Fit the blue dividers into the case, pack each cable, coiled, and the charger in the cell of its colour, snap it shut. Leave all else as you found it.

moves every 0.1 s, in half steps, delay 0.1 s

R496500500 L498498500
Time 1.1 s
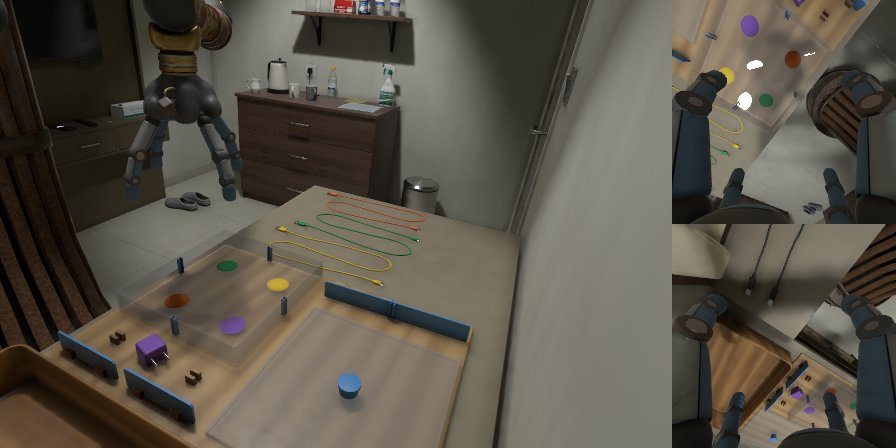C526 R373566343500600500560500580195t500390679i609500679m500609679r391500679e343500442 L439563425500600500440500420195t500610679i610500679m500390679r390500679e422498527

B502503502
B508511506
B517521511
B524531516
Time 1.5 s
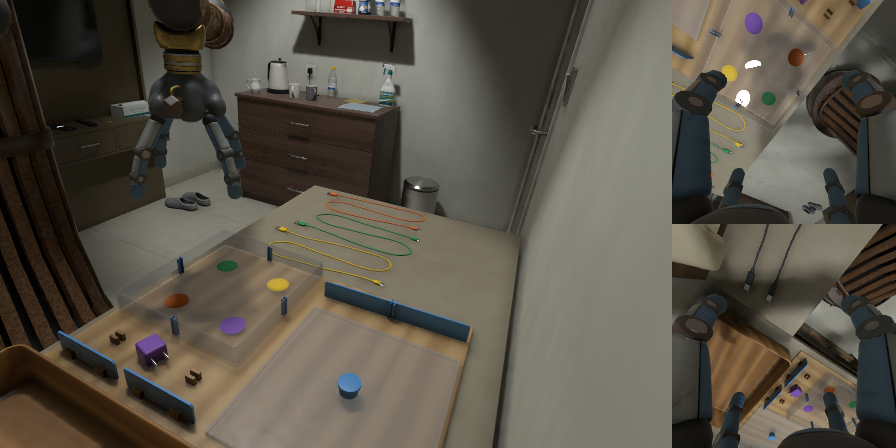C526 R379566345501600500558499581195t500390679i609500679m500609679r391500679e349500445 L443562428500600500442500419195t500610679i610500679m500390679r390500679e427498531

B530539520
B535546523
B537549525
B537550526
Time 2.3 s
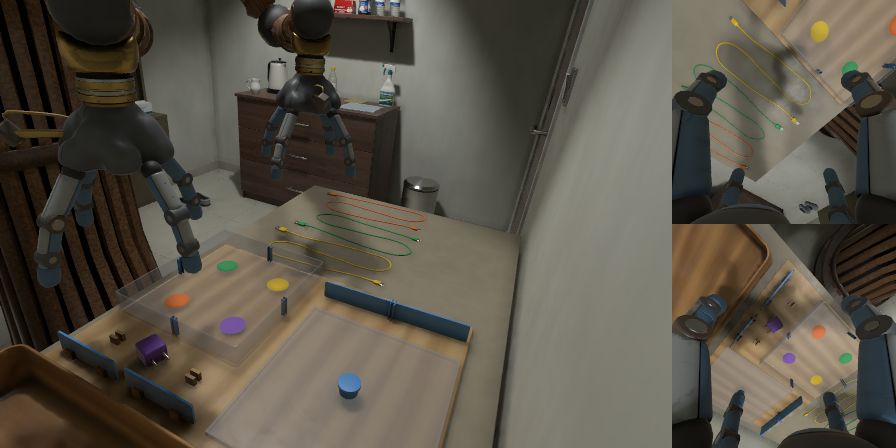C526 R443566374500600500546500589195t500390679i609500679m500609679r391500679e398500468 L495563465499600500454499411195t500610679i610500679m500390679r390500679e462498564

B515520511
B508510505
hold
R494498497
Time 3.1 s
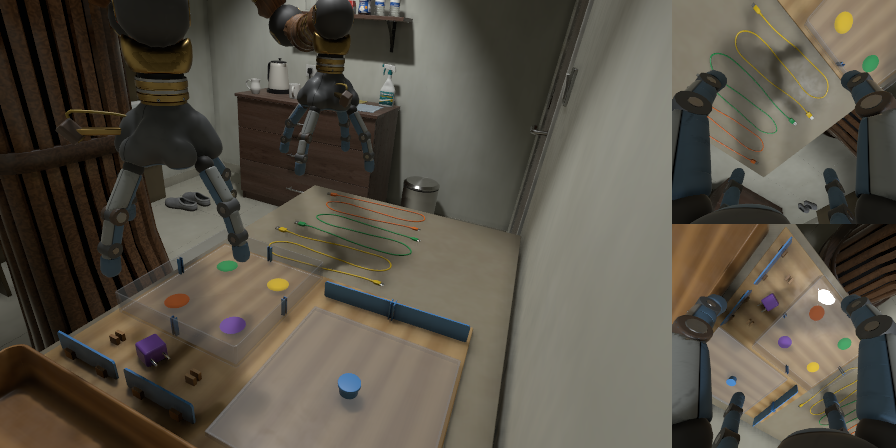C526 R451566378500600500545500590195t500390679i609500679m500609679r391500679e404500472 L501563471500600500455500411195t500610679i610500679m500390679r390500679e467498569

hold
hold
hold
R504490480500484500500t500501500i499500500m500499500r501500500 L502498482500516500500t500499500i499500500m500501500r501500500
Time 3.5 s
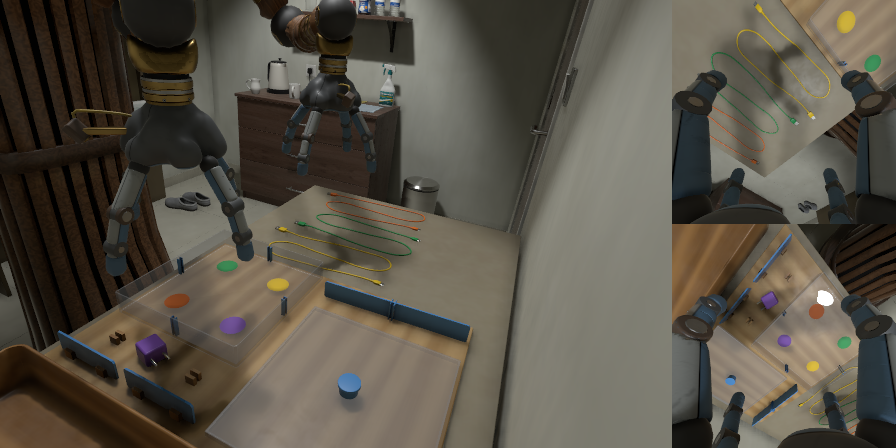C526 R451566379500600500545500590195t500390679i609500679m500609679r391500679e404500472 L501563471500600500455500410195t500610679i610500679m500390679r390500679e467498569

R517482460500468500500t500507500i494500500m500494500r506500500 L512498463500534500500t500493500i493500500m500507500r507500500
R528474435500450500500t500512500i488500500m500488500r512500500e523518424 L523500444500550500500t500488500i488500500m500512500r512500500e560464455
R536468420502436498500t500511500i489500500m500489500r511500500e531516409 L524500430500562500500t500489500i489500500m500511500r512500500e569454444
R538464414502432498500t500508500i489500500m500489500r511500500e533508403 L527498427500566498500t500492500i489500500m500511500r511500500e566452437
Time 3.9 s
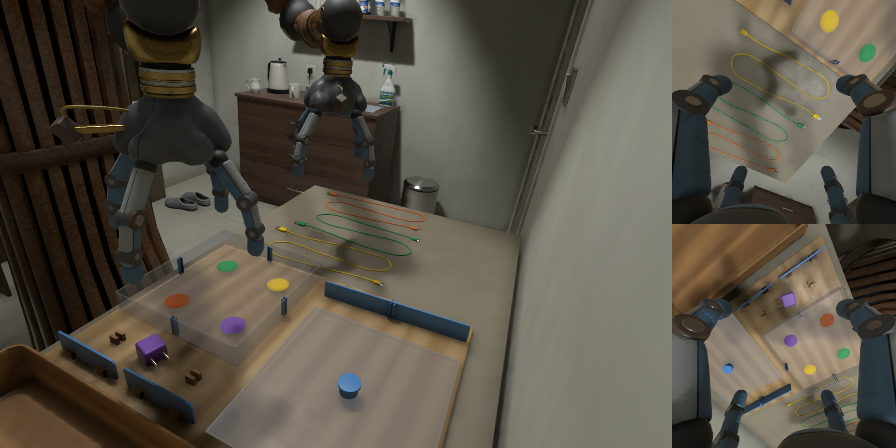C526 R457560366499600500510500600177t500402679i598500679m500598679r402500679e408503456 L506563460499600501427500432177t500598679i598500679m500402679r402500679e479491560

R534464413500432498500t500505500i489500500m500489500r511500500e535500407 L524498428498566498500t500495500i489500500m500511500r511500500e558456436
R528468433498444498500t500505500i489500500m500489500r511500500e527498425 L517496444498552500500t500495500i489500500m500511500r511500500e542464449
R517478458498464498500t500506500i489500500m500489500r511500500e509506443 L510496467498532500500t500494500i489500500m500511500r511500500
R509482473498476496500t500507500i489500500m500489500r511500500e486518446 L504496480498520500500t500493500i489500500m500511500r511500500
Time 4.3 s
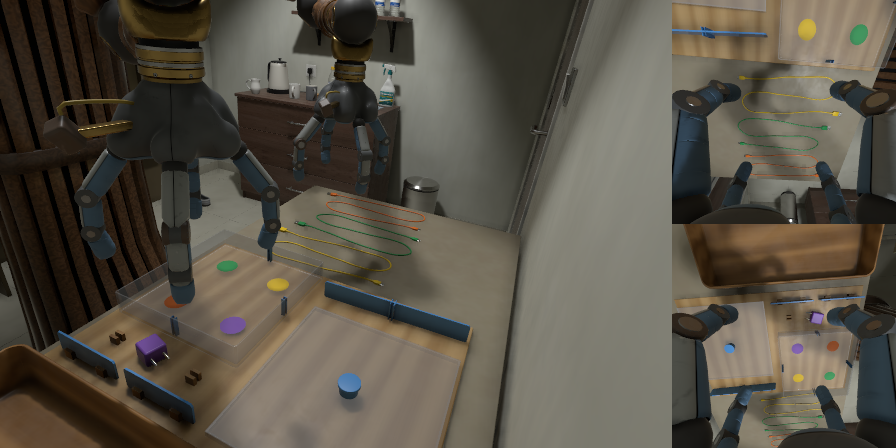C526 R464554351499600501469499595157t500409679i586500679m500586679r414500679e413504440 L510563447500600501406500465157t500591679i586500679m500414679r415500679e488483549

R509486477498480496500t500508500i489500500m500489500r511500500e473526438 L504498482498518500500t500492500i489500500m500511500r511500500
R509488477500482498500t500508500i489500500m500489500r511500500e470524432 L504498480498518500500t500492500i489500500m500511500r512500500
R509490475500482498500t500509500i489500500m500489500r511500500e470520428 L506498481500518498500t500491500i488500500m500512500r512500500
R509492473500482498500t500509500i489500500m500489500r511500500e470518430 L507498479500518498500t500491500i488500500m500512500r512500500
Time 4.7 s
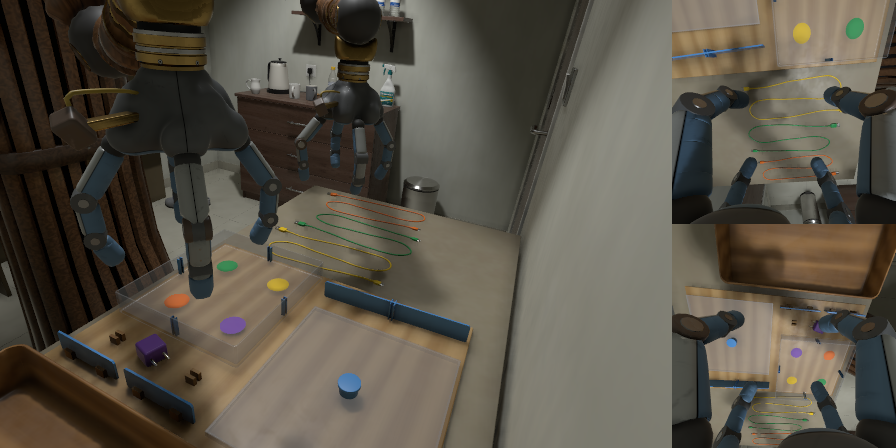C526 R466552346499600500455500589134t500419679i572500679m500572679r428500679e406510426 L512563443500600500402500479134t500581679i572500679m500428679r429500679e491480545

R509490475500480498500t500509500i488500500m500488500r512500500e474514429 L507500479500518500500t500491500i488500500m500512500r512500500
R509488477502480498500t500509500i488500500m500488500r512500500e474508430 L506498481498518500500t500491500i488500500m500512500r512500500
R509486477500482496500t500510500i488500500m500488500r512500500e478504433 L504496482498518500500t500490500i488500500m500512500r512500500
R507488479500484496500t500511500i487500500m500487500r513500500e477502435 L504498482500518500500t500488500i488500500m500512500r512500500
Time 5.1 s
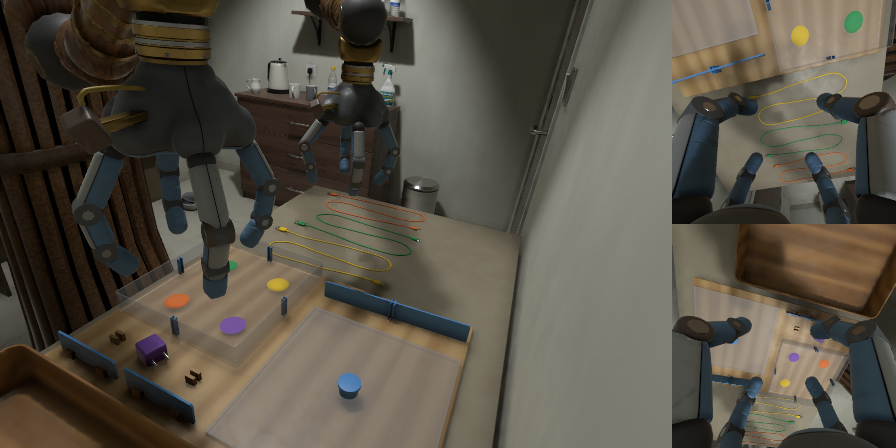C526 R469550340499600500442500582108t500431679i559500679m500559679r441500679e399512411 L514563439500600500400500493108t500569679i558500679m500442679r443500679e493478540

R507490479500484498500t500512500i487500500m500487500r513500500e479498435 L504500480500518500500t500488500i487500500m500513500r513500500
R507490477500484498500t500512500i487500500m500487500r513500500e483494436 L506498481500518500500t500488500i487500500m500513500r513500500
R509488477502484498500t500513500i487500500m500487500r513500500e483492436 L506498481500518500500t500487500i487500500m500513500r513500500
R507488477502484498500t500513499i487500499m500487499r513500499e483490436 L506498481500518500500t500487500i487500500m500513500r513500500
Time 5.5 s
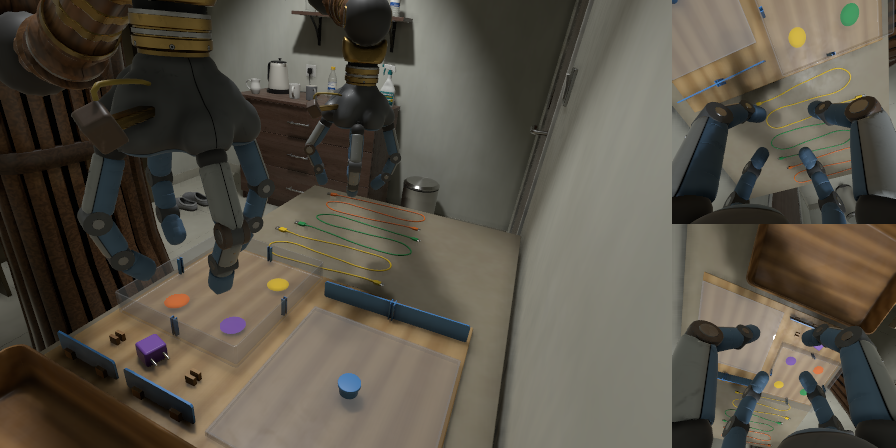C526 R471548336499600500432499574077t500446679i543500679m500543679r457500679e394512398 L515563434500600500400500507077t500554679i543500679m500457679r458500679e495475535

R509486477500484498500t500513499i487500499m500487499r513500499e483486436 L504498482500518500500t500487500i487500500m500513500r513500500
R506488481500484498500t500513500i494500500m500494500r506500500e481484435 L504498482498518500500t500487500i494500500m500506500r506500500
R492492483500496498500t500512500i495500500m500495500r505500500e476488447 L509498477498524498500t500487499i494500499m500506499r505500499
R475496487500514498500t500512500i497500500m500497500r503500500e465496456 L512498469500530498500t500496499i496500499m500504499r504500499
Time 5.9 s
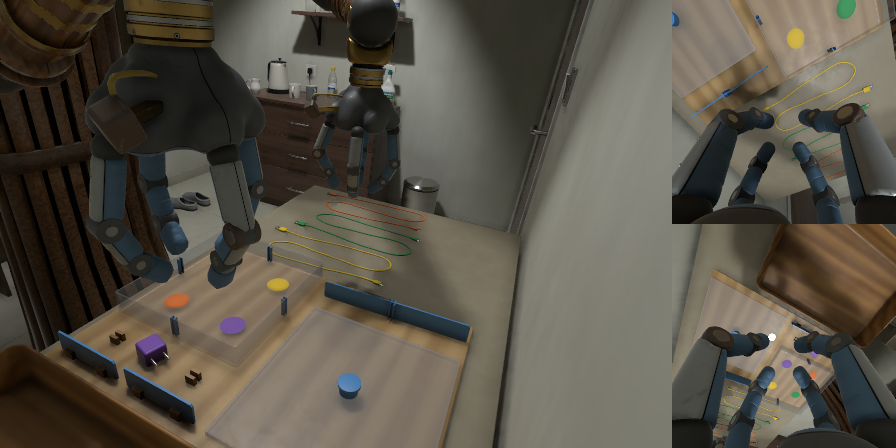C526 R471546331499600500426500567050t500463679i533500679m500533679r467500679e389510386 L517563429500600500403500522049t500537679i532500679m500468679r468500679e496473530

R467498492502524498500t500504498i490500497m500490497r510500497e458500459 L512498467500532500500t500492496i484500493m500516493r516500493
R465498492502528498500t500499500i499500500m500499500r501500500e458498461 L510498465500534500500t500497500i499500500m500501500r501500500
R463498492500530500500t500501499i498500499m500498499r502500499e460498465 L512498463498536500500
R454502497500540500500t500512496i487500494m500487494r513500494e451502470 L515498461498538500500t500500502
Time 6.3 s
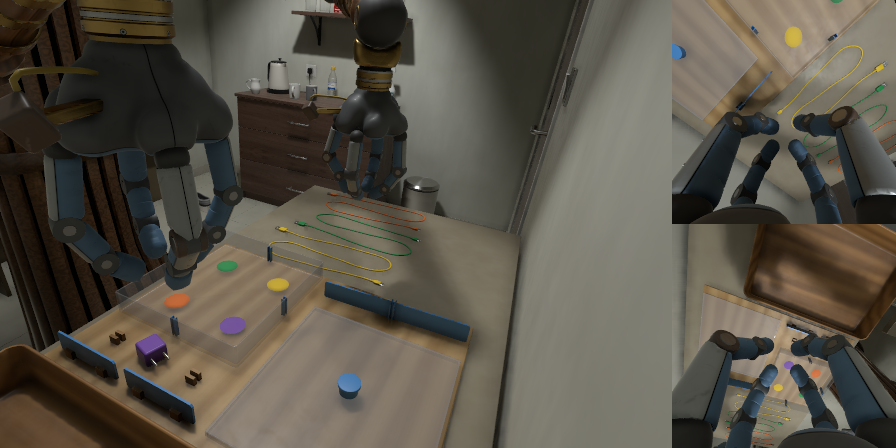C526 R464546329500600500441500581042t500467678i528500678m500528678r472500678e378511379 L520563421500600500412500547038t500532678i526500678m500474678r474500678e498469521

R445506504502550500500t500521490i474500485m500474485r526500485e442504477 L517498458500540500500t500497499i496500498m500504498r504500498
R443506505502554500500t500498502i505500502m500505502r495500502e442504481 L517496456500542500500t500488494i482500491m500518491r518500491
R439506505500558500500t500492505e441506487 L517498456498544498500t500499501i502500501m500498501r498500501
R433508508500562500500e436508493 L517500456498544498500t500502502
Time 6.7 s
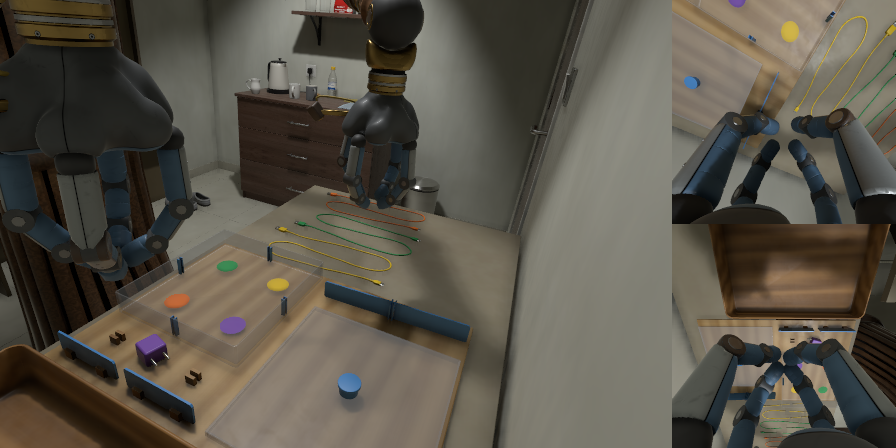C526 R453548329500600500472500596021t500477675i517500673m500518673r483500673e368512376 L524563412499600500428499569024t500525675i519500674m500481674r482500674e498465511

R430510510502566500500i507500503m500507503r493500503e436508497 L517498456498544500500
R433512518502568500500e441510507 L515496459498540500500t500502501
R439518535502568500500e447514522 L512498469500532498500
R444522546502566502500e452518535 L509498479500526498500
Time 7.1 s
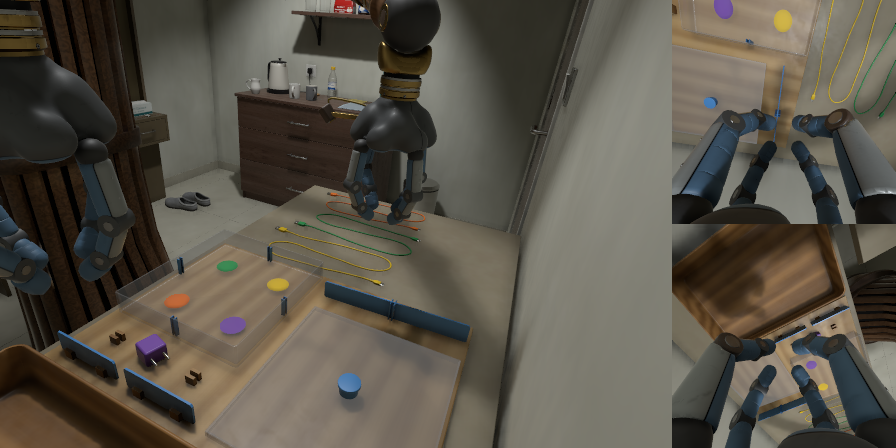C526 R439551332501600500522500597039t500470679i529500679m500529679r471500679e353515378 L527563402499600500453500588039t500529679i529500679m500471679r471500679e495462499

R450520547502558502500e461516538 L506498487498518500500
R463518544500548502500e472514535
R469518541500540502500e480512534
R471516541502536502500e484512536 L500498502
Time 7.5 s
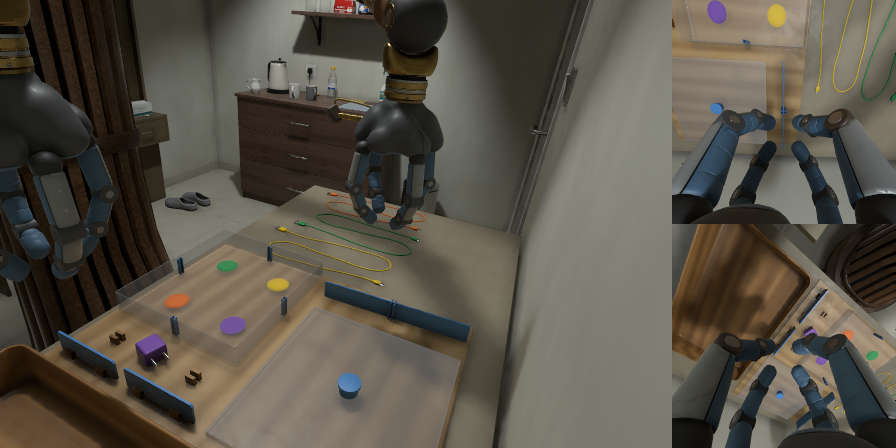C526 R429556342501600499563500578040t500470679i529500679m500529679r471500679e343521392 L528564399499600500463500593040t500530679i530500679m500470679r471500679e494461493

R471516539502536502500e485512541
R474514533500532502500e490510537
R481510526500524500500e493506527
R483508522502518500500e492502513
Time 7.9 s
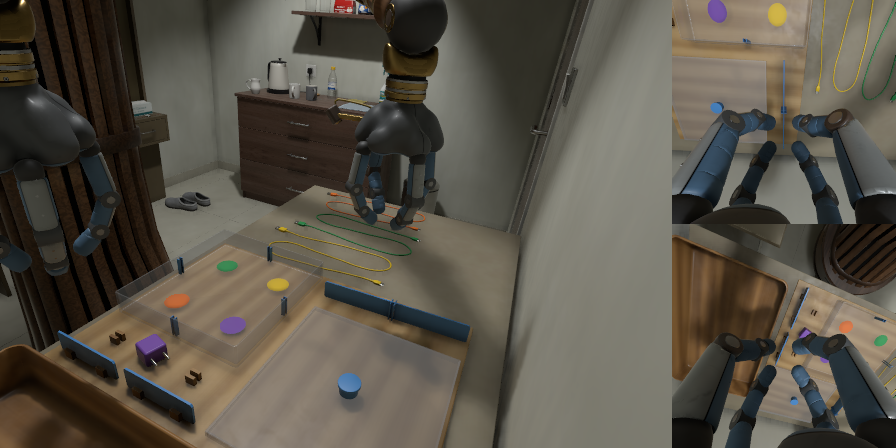C526 R424559349501600499579500561040t500470679i529500679m500529679r471500679e340524402 L528564399500600500463500593040t500530679i530500679m500470679r471500679e494461493

R484508520502516502500e488500503
R486506518500516502500e464490466
R488506521500516500500e436472424
R484506520500518500500e439468422
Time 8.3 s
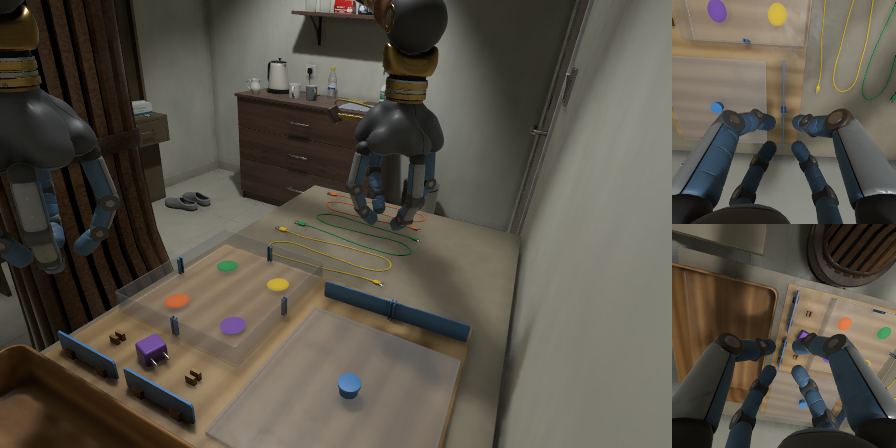C526 R422561353500600499587500550040t500470679i529500679m500529679r471500679e330521395 L529564399500600500463500593040t500530679i530500679m500470679r471500679e494461493

R482506520502518500500e456474447
R483508524502522498500e456470449
R480510532502528498500e450464442
R483508524502520500500e467474458
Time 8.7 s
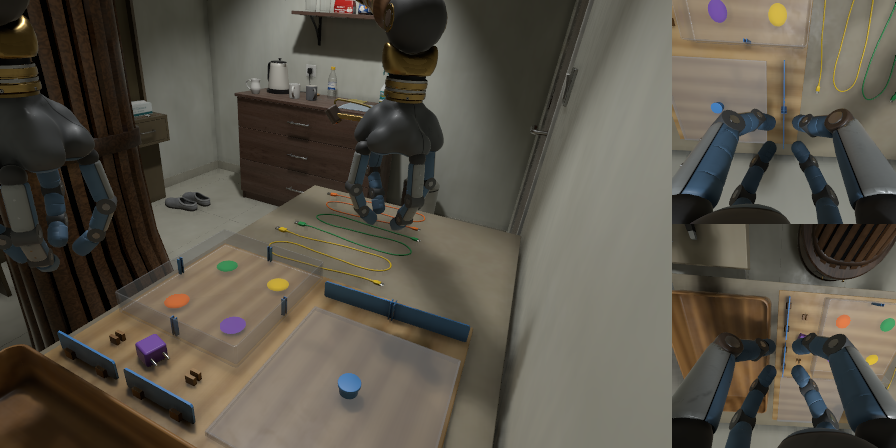C526 R418563358500600499594500534040t500470679i529500679m500529679r471500679e318514383 L528564399500600500463500593040t500530679i530500679m500470679r471500679e494461493

R493502511502508500500e492490481
R500498504
hold
hold
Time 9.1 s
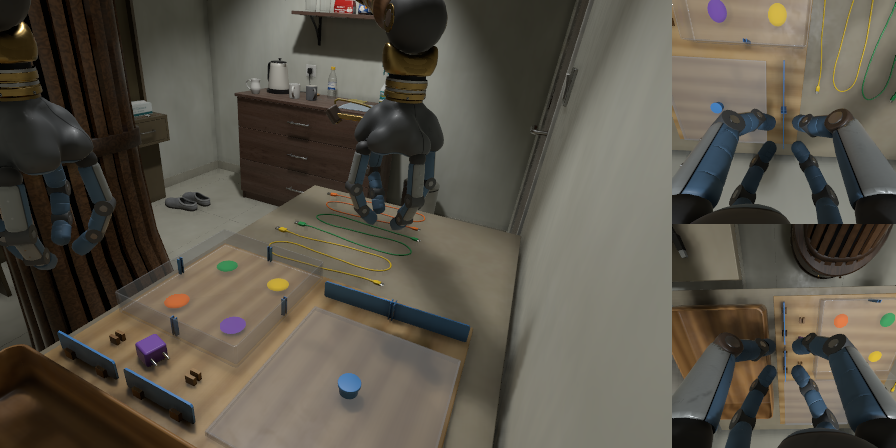C526 R417564359500600500595500530040t500470679i529500679m500529679r471500679e316512381 L528564399500600500463500593040t500530679i530500679m500470679r471500679e494461493

hold
L497496506
R497496506 L497496508
hold
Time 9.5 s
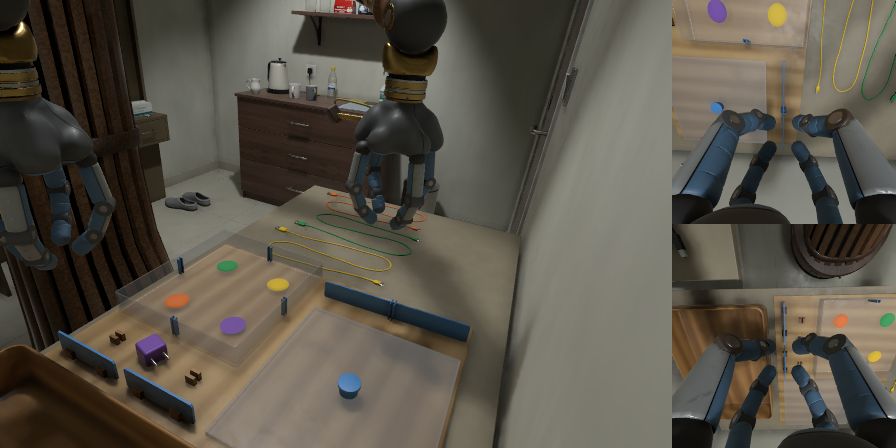C526 R417564359500600500595500531040t500470679i529500679m500529679r471500679e316512381 L528563399500600500463500593040t500530679i530500679m500470679r471500679e494461494

hold
hold
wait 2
R498506502e506510501 L500506504e497508492
R498520504e506524501 L500518504e497522492
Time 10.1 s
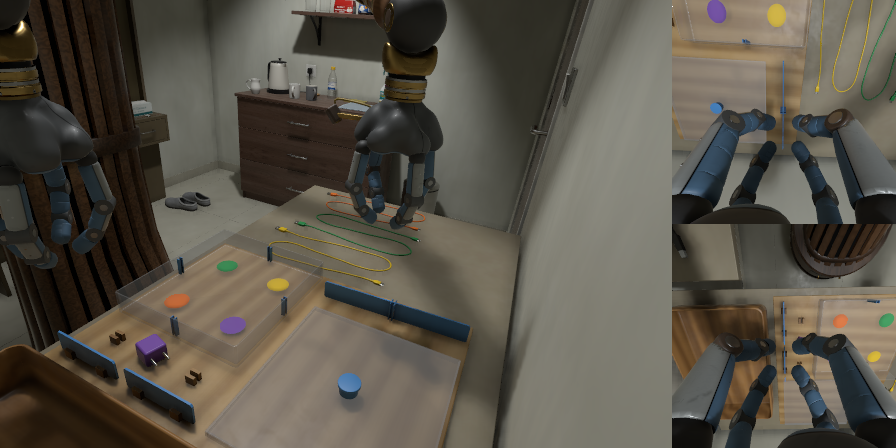C526 R417564360500600500595500531040t500470679i529500679m500529679r471500679e316513381 L528564400500600500463500593040t500530679i530500679m500470679r471500679e494461494

R500534504e506538499 L498534504e495536491
R500544502e504542498 L498544502e493544489
R500550502e502542500 L500550502e491548487
R498544502e504542500 L500544504e493544489
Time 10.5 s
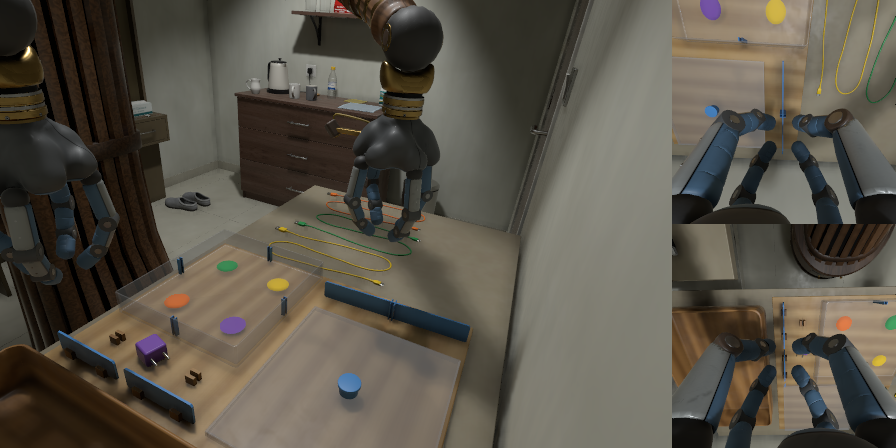C526 R417572360500600500595500531040t500470679i529500679m500529679r471500679e316521381 L528572400500600500463500593040t500530679i530500679m500470679r471500679e493470493

R498538502e504542498 L498538504e497540494
R500536504e506542499 L498536504e499540494
R500538504e506542499 L498538504e497542492
R500538502e506542499 L500538504e497540492
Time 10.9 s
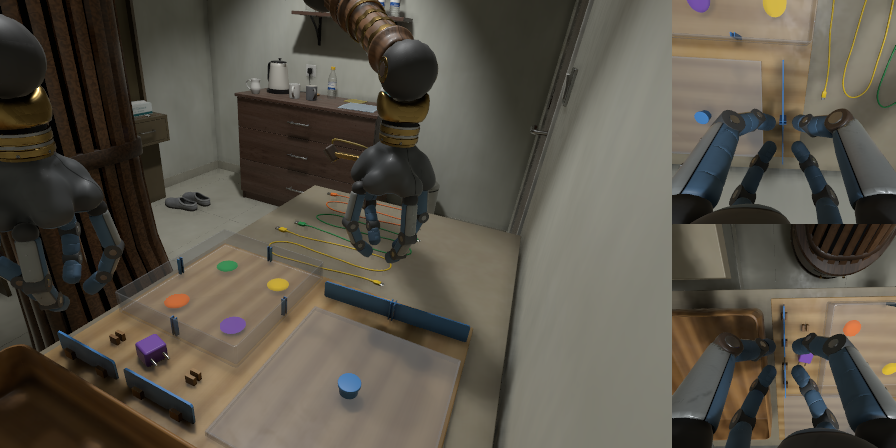C526 R417582360500600500595500531040t500470679i529500679m500529679r471500679e316530381 L528582400500600500463500593040t500530679i530500679m500470679r471500679e493479493

R500538502e504542498 L500538504e497540492
R498536502e504542500 L498536504e497540492
R498536504e504542500 L498536504e497540492
R500530504e506542499 L500530502e499538494
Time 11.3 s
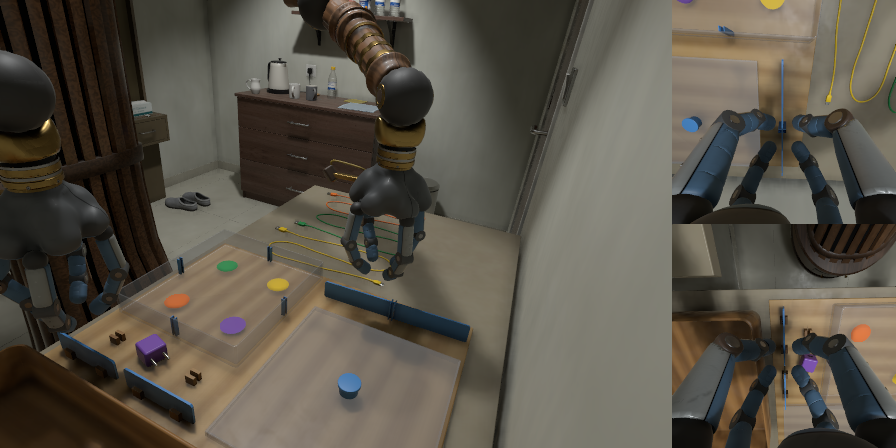C526 R417590359500600500595500531040t500470679i529500679m500529679r471500679e316539381 L528590400500600500463500593040t500530679i530500679m500470679r471500679e494488493

R500518502e508534499 L500518502e500528496
Re506516499
hold
R498500504
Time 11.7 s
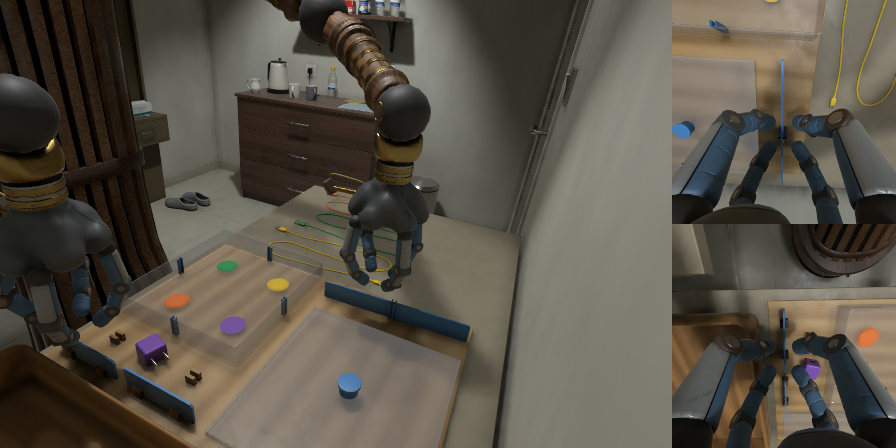C526 R417594359500600500595500531040t500470679i529500679m500529679r471500679e316543381 L528594400500600500463500593040t500530679i530500679m500470679r471500679e494491494

hold
hold
L495522505t500499499i499500499m500501499r501500499
L493544505500502498500t500494497i491500496m500509496r509500496
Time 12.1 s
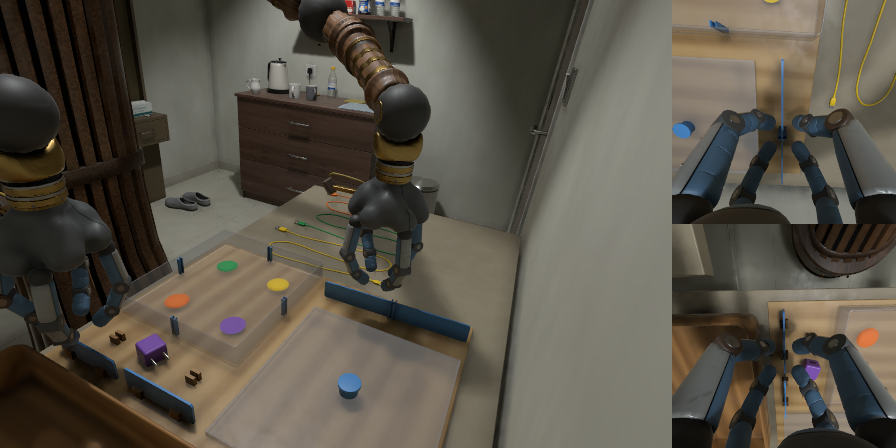C526 R417594360500600500595500531040t500470679i529500679m500529679r471500679e316543381 L528594400500600500463500593040t500530679i530500679m500470679r471500679e493492493

L493548505t500498500i497500500m500503500r502500500
L496540504t500495498i492500497m500508497r508500497
L498536504500500500500t500487494i481500490m500519490r519500490
L498534504t500499500i499500500m500501500r501500500
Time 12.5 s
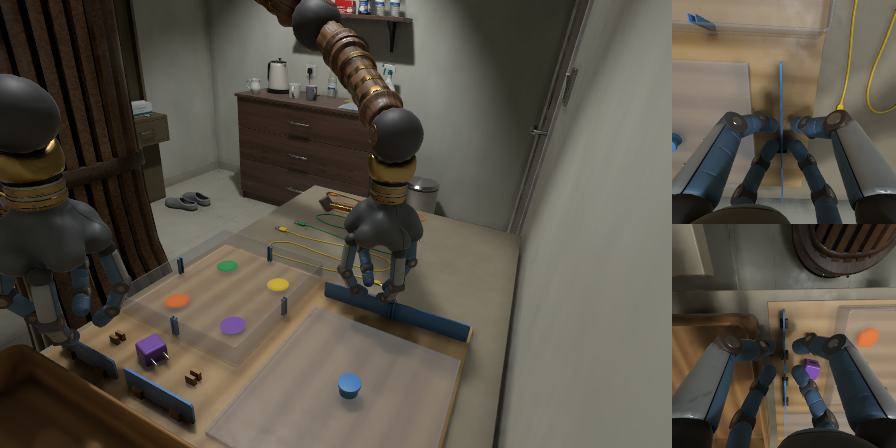C526 R417594360500600500595500531040t500470679i529500679m500529679r471500679e316543381 L528605400500600500464500593028t500525677i523500677m500477677r477500677e489497490

L498520502t500496498i493500497m500507497r507500497
Lt500509505i515500508m500485508r486499508
L500498504t500506503i510500505m500490505r490500505
Lt500504503i506500504m500494504r494500504
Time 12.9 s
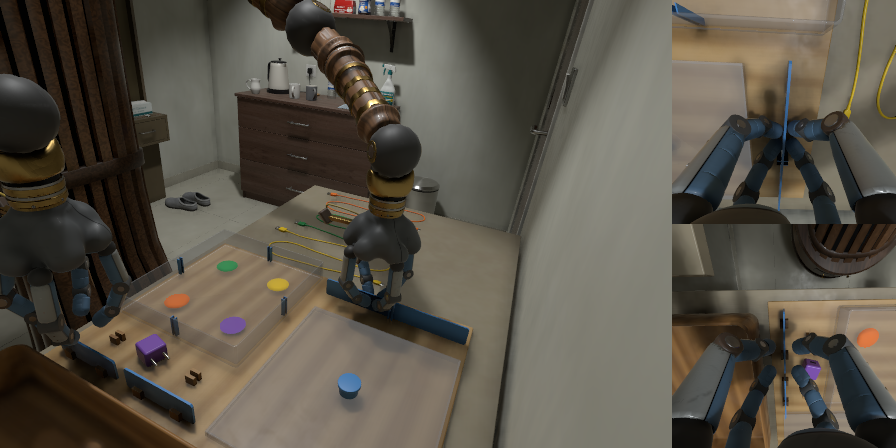C526 R417594360500600500595500531040t500470679i529500679m500529679r471500679e316543381 L528608400500600500464500593024t500523677i521500677m500479677r479500677e488498488

L498498504t500497501i497500501m500503501r503500501
Li495500500m500505500
Lt500495500i495500500m500505500r505500500
Lt500495500i494500500m500506500r506500500
